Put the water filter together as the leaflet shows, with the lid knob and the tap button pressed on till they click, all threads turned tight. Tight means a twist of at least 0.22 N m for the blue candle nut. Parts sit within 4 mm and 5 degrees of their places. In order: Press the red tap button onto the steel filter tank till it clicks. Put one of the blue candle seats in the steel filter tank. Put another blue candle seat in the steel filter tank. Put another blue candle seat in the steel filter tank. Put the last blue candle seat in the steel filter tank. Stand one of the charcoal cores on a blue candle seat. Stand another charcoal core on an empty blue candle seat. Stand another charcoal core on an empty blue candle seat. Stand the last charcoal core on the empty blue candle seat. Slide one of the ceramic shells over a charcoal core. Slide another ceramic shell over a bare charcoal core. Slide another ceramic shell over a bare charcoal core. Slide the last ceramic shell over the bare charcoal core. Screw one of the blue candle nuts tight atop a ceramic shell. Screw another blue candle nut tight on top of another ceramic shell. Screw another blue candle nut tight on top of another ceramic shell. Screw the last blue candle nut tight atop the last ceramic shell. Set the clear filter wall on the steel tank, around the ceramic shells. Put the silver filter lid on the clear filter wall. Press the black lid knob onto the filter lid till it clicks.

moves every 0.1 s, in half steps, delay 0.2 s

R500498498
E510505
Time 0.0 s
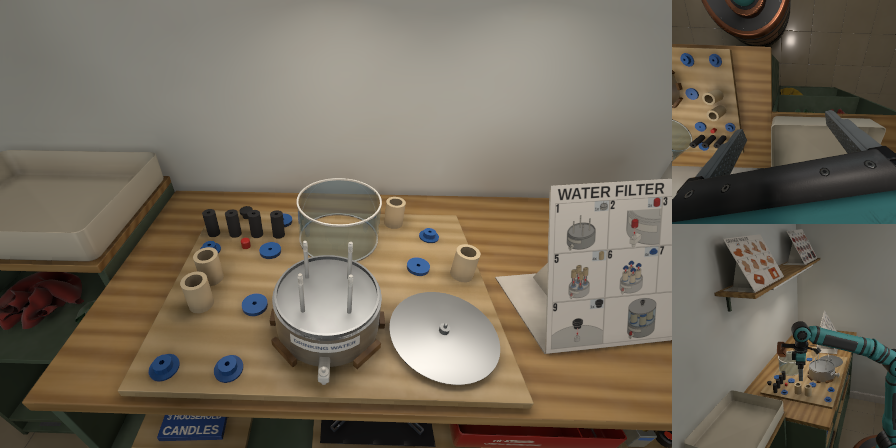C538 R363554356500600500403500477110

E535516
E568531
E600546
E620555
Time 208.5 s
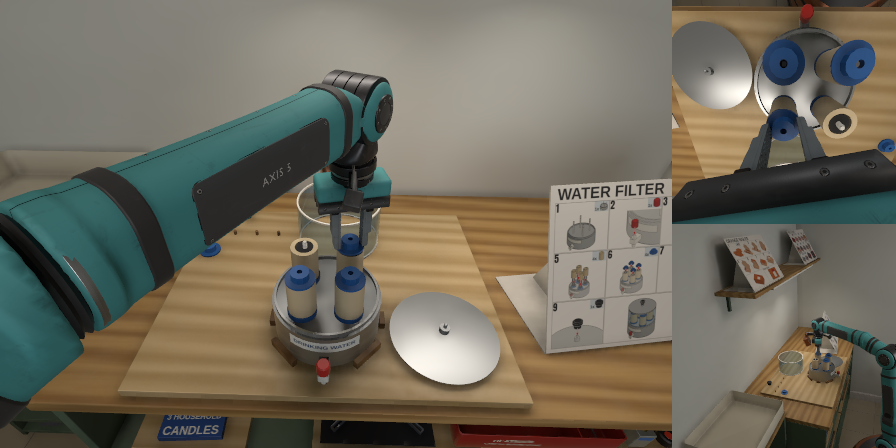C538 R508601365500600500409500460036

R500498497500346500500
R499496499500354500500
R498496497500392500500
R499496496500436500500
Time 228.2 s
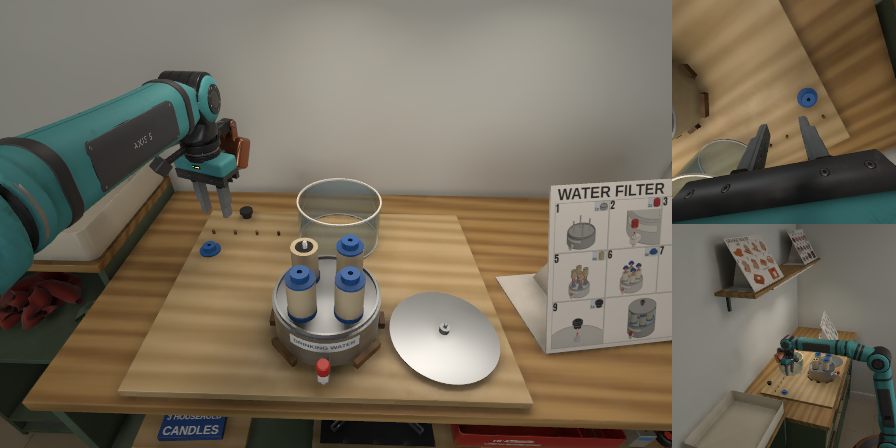C538 R436613401500600500403500526041

R475596509
R490568503500492502500
R496540500
R498516498
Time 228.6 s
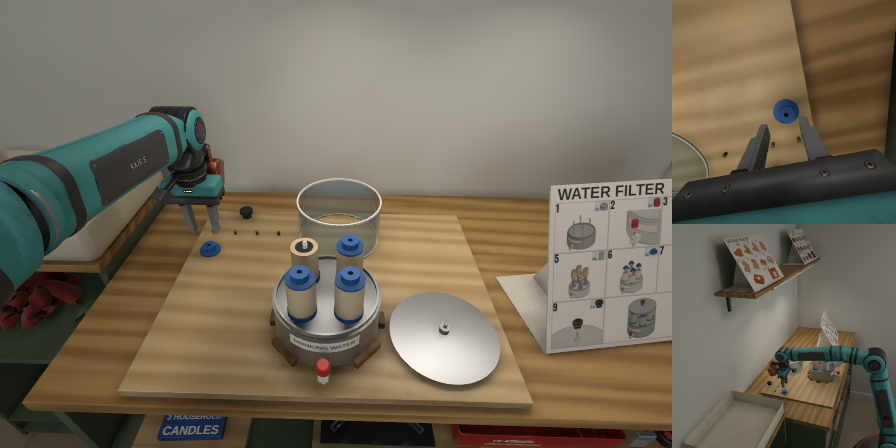C538 R428630405501600499400501504041

hold
hold
hold
R500510500
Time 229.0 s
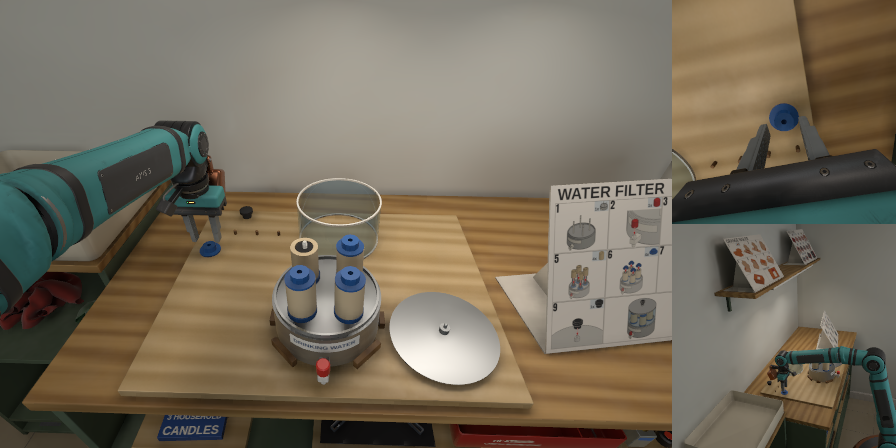C538 R428633405500600499400500503041

R498524500
R498532500
R498532498
R500524498
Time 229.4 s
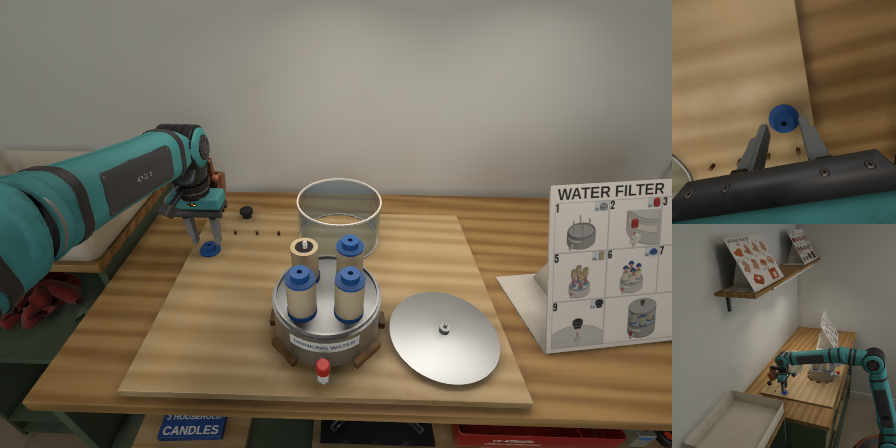C538 R428636405500600499400500503041

R500518498
hold
hold
hold
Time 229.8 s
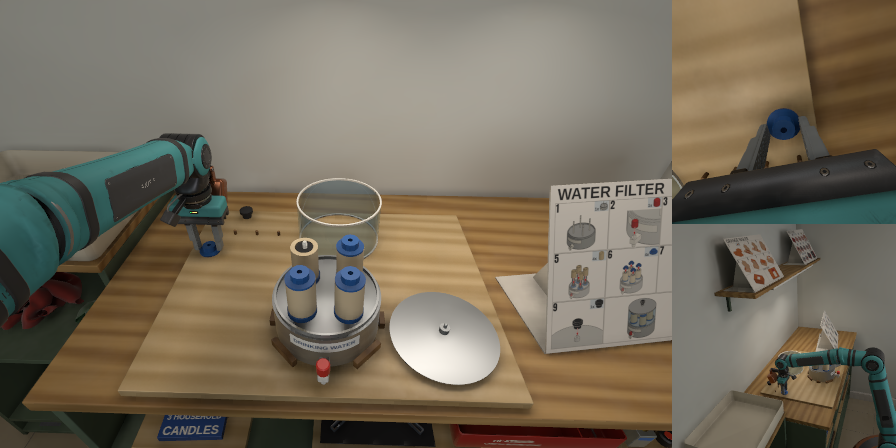C538 R428640405500600499400500503041

R498498498502500500480
hold
hold
hold
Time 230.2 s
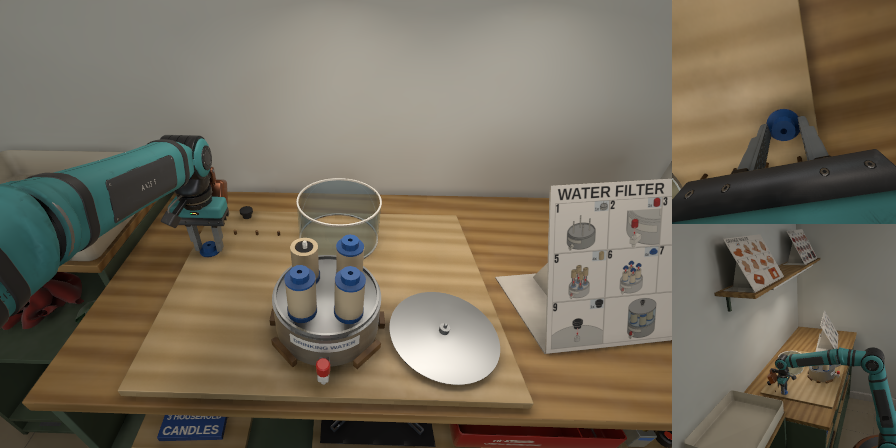C538 R428640405500600500400500503029

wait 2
R502472496500496500490
R510446492500488500500
R533422475500460500500
R561414455500428500500
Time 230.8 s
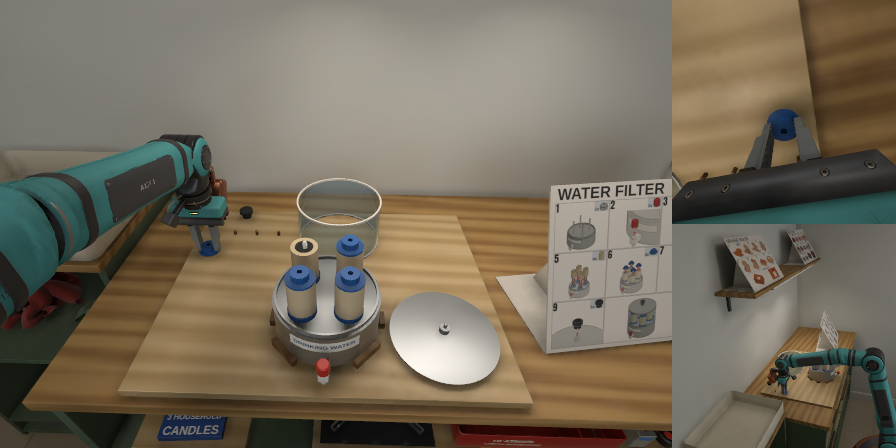C538 R428637405500600500400500501028

R584414441500400500500
R596414433500384498500
R601416429501378498500
R605418428499374497500
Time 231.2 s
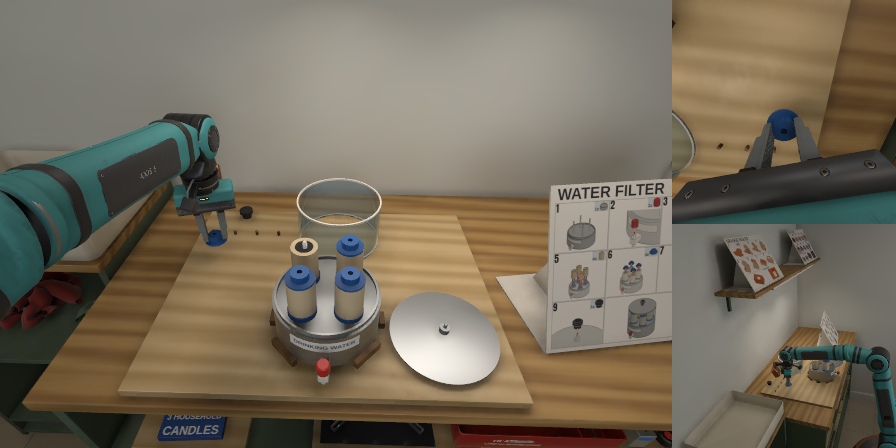C538 R439624397500600500409500458028

R604418426498374499500
R604418428499372499500
R603418428499372498500
R603418428499372498500
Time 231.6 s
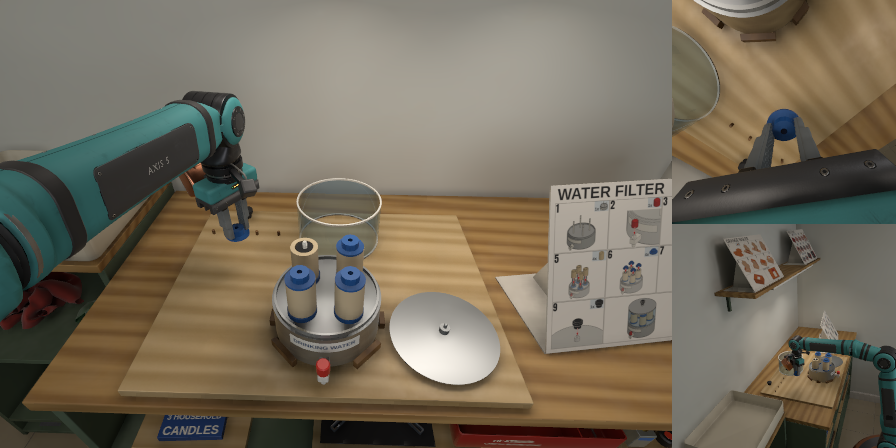C538 R456612387500600500456500410028

R604416427499372498500
R605422425498372498500
R605438425498372500500
R600460428498378500500
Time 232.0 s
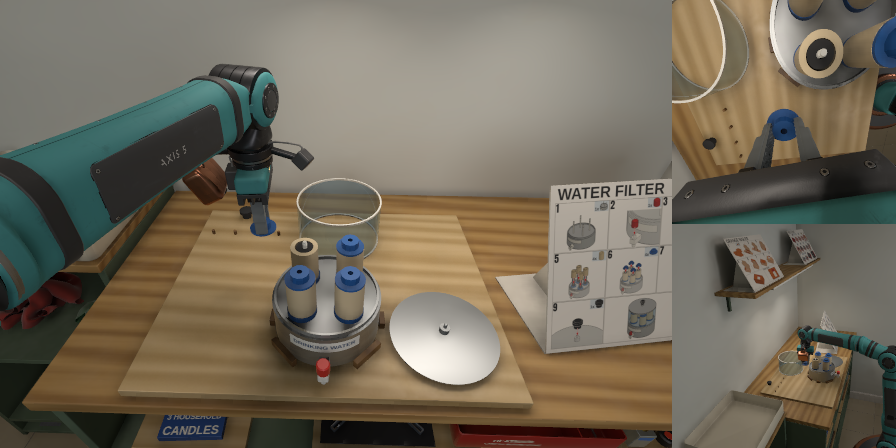C538 R472599376500600501524501403028

R580490441498400499500
R558512459499430497500
R531518477500460497500
hold
